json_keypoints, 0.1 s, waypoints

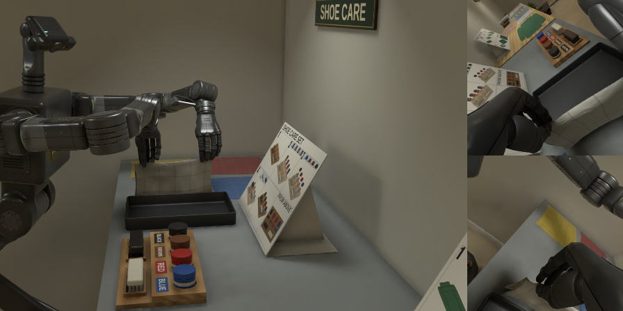R 344 33 144, 0 4 -100, -15 99 4, 0, tips 15 39 124, 21 53 125, 4 53 125, -12 48 122, -27 49 109. L 531 58 153, -1 -1 -100, -15 99 -1, 0, tips 16 -48 120, 20 -60 125, 4 -56 124, -12 -54 122, -28 -55 109. Base. Camera 614 -1628 602, 1 97 -25, 100 -1 0
{"right": {"points": [344.7, 28.6, 263.7, 346.0, 23.0, 143.4, 342.9, 42.8, 144.1], "thumb": [14.7, 38.9, 124.3], "index": [21.3, 53.3, 125.4], "middle": [3.6, 53.0, 124.6], "ring": [-12.4, 47.6, 122.0], "little": [-27.5, 49.4, 109.5]}, "left": {"points": [531.9, 59.3, 273.3, 529.8, 68.0, 153.2, 532.7, 48.2, 153.4], "thumb": [15.5, -47.9, 120.2], "index": [20.3, -60.4, 125.4], "middle": [4.3, -56.0, 124.1], "ring": [-12.3, -53.5, 121.7], "little": [-27.7, -55.0, 109.5]}, "base": [0.0, 0.0, 0.000]}

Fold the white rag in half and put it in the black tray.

{"right": {"points": [350.8, 3.6, 260.2, 352.0, -2.9, 140.0, 349.4, 17.5, 140.6], "thumb": [15.5, 40.8, 123.8], "index": [21.2, 51.6, 124.8], "ring": [-12.3, 48.1, 121.9], "little": [-27.2, 50.4, 109.5]}, "left": {"points": [538.2, 33.1, 269.5, 536.7, 41.6, 149.4, 538.9, 21.8, 149.6], "thumb": [19.1, -70.7, 107.1], "index": [19.9, -40.7, 117.5], "middle": [4.1, -50.0, 121.3], "ring": [-12.3, -54.3, 121.7], "little": [-27.6, -55.0, 109.5]}, "base": [0.3, -0.2, 0.000]}
